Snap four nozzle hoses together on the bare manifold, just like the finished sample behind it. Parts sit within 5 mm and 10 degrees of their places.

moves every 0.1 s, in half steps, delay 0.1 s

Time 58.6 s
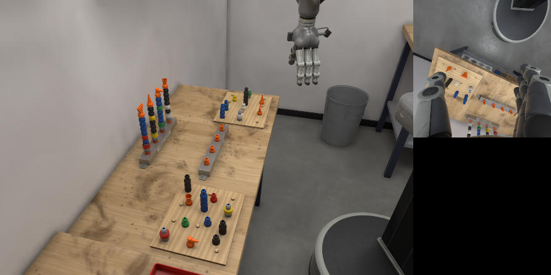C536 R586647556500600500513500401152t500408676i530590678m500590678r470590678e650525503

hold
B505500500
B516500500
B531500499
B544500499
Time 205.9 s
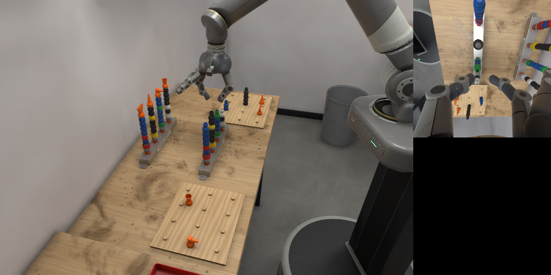C536 R501655523495600501404495528029t500473675i530625657m500525678r470625657e579534481

R520532597
R521536595
R519536594
R519540594
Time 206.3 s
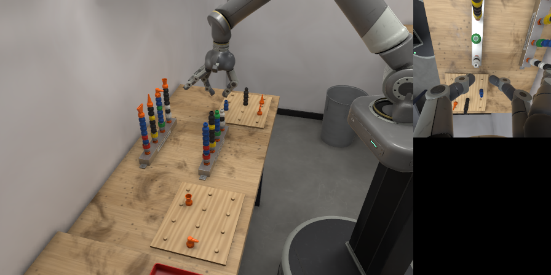C536 R506663544496600501404495528029t500473675i530625657m500525678r470625657e576540492

R520542593
R519544591
R517546590
R518552589
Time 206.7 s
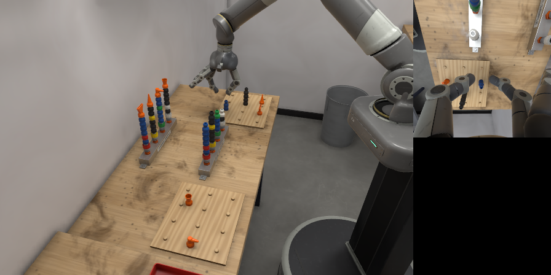C536 R510672565496600501404496528029t500473675i530625657m500525678r470625657e574549504

R519554584
R516558578
R514558566
R509552546
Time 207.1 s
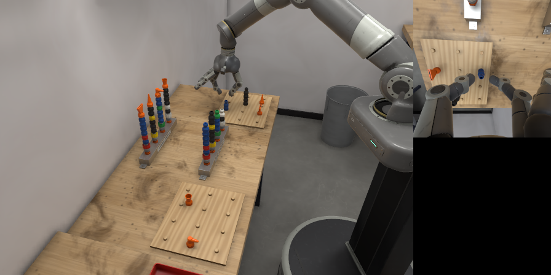C536 R514683581496600500404496528029t500473675i530625657m500525678r470625657e572562517

R506540526
R501522508
hold
hold
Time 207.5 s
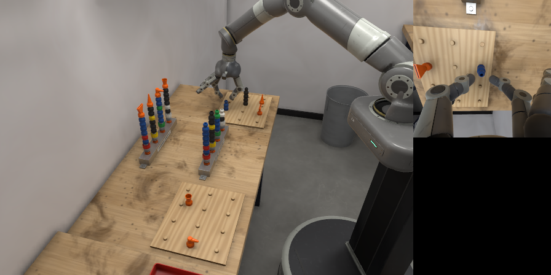C536 R515692588495600501404495528029t500473675i530625657m500525678r470625657e571570523

hold
R500510500
R500522500
R500530500
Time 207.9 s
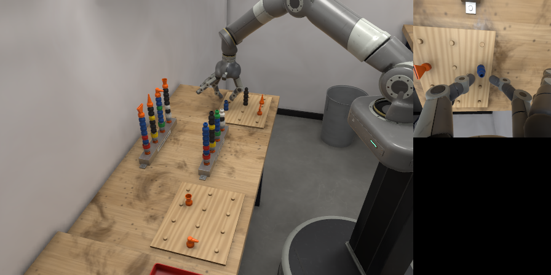C536 R515693588495600501404495528029t500473675i530625657m500525678r470625657e571570523

R500530500
R502524501
R500516500
R501508498
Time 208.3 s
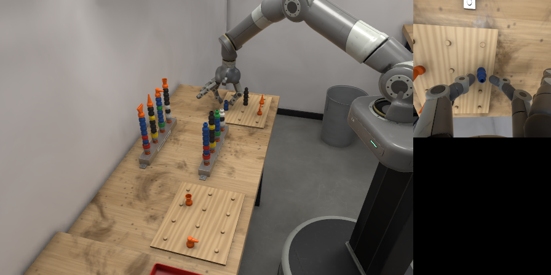C536 R515699588495600501404495528029t500473675i530625657m500525678r470625657e570574524

R501504498
hold
hold
Rt500504500m500496500
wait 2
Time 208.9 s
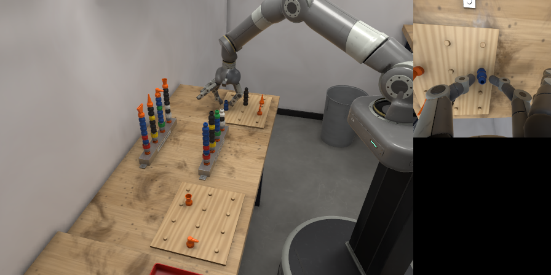C536 R515700588495600501404495528027t500474675i530625657m500524678r470625657e570575524

Rt500504500m500496500
Rt500504501m500496501
hold
Rt500504500m500495500
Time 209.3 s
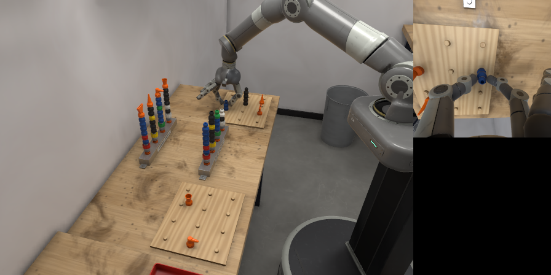C536 R515700588495600501404495528018t500478676i530625657m500520678r470625657e570575524

Rt500505500m500494500
Rt500501499m500498499
Rt500504498i500498502m500494497r500498502
Rt500505498i500494505m500492496r500495505
Ri500493506r500493506
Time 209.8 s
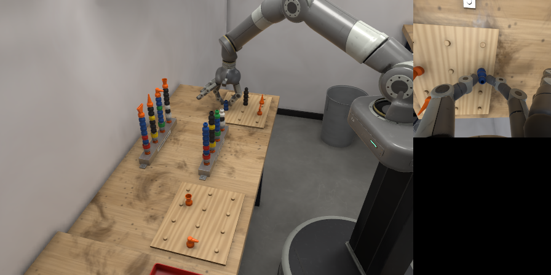C536 R515700588495600501404495528014t500480676i530625657m500518678r470624657e570575524

R498490499i500494505m500493498r500492506
R500472497i500493505r500494505
R498452482i500494504r500493505
R494438459i500495504r500492505
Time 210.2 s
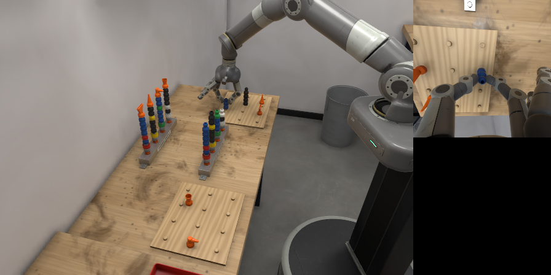C536 R515696587495600501404495528013t500480676i530616664m500517678r470616664e571573524

R489434439i500494504r500496503
R487434425r500496502
R486438419i500498501
R487440418i500498501
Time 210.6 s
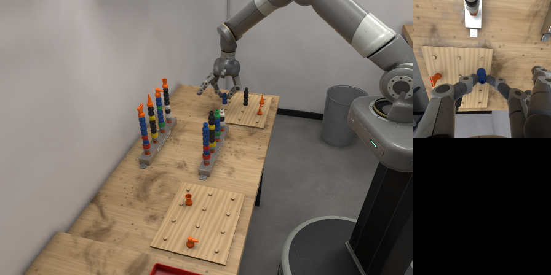C536 R513684575494600502404494528013t500480676i530609669m500517678r470611668e572559514

R487442415
R485444414
R483446412
R483450412
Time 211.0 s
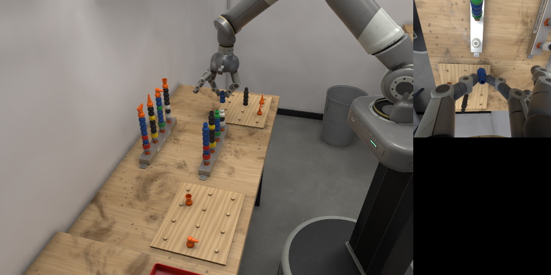C536 R509669554494600502404494528013t500480676i530608669m500517678r470608669e575546501

R485452411
R486452409
R486456412
R487464415
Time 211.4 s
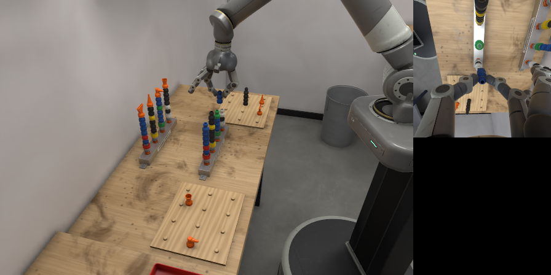C536 R506658535495600502404494528013t500480676i530608669m500517678r470608669e579537489

R487480428
R491502450
R496512475
R499508492
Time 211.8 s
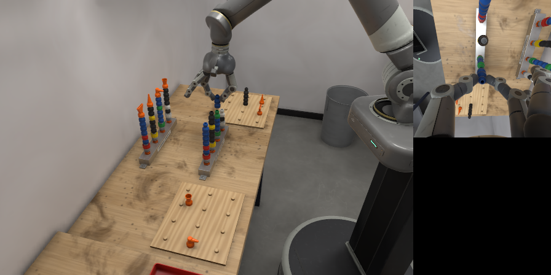C536 R504656521495600502404495528013t500480676i530608669m500517678r470608669e581533481

hold
hold
hold
R499504502
R497510500
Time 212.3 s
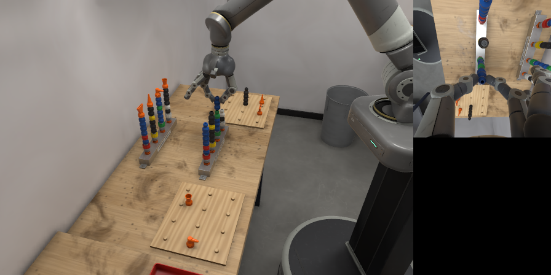C536 R503656520495600501404495528013t500480676i530608669m500517678r470608669e580533481

R497518500
R500522500
R502522501
R500518500
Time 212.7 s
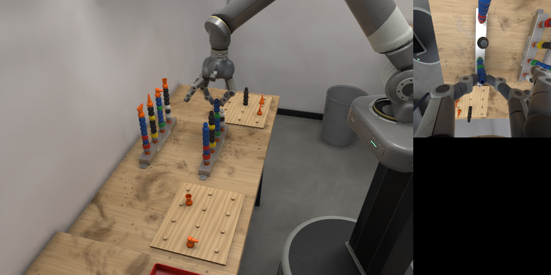C536 R503660520495600501404495528013t500480676i530608669m500517678r470608669e578535481

R500518500
R501520498
R501522498
R500524500
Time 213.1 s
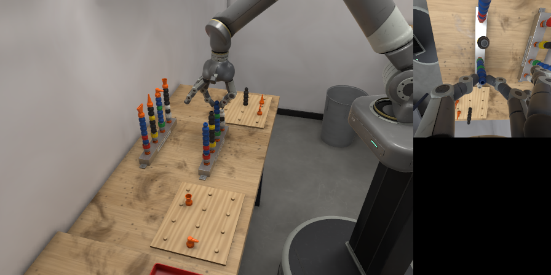C536 R503662521495600502404494528012t500481675i530608670m500517678r470608669e578536482

hold
hold
R501512498
R501504498
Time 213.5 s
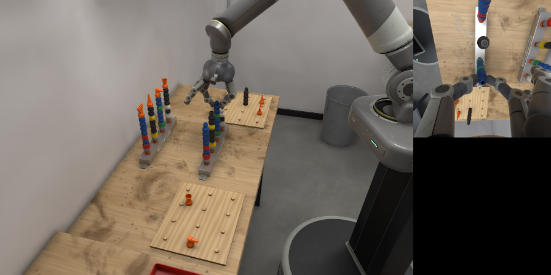C536 R503662521495600501404494528012t500481675i530608670m500517677r470608669e577536482

R500498500
R500494500
hold
R498496499
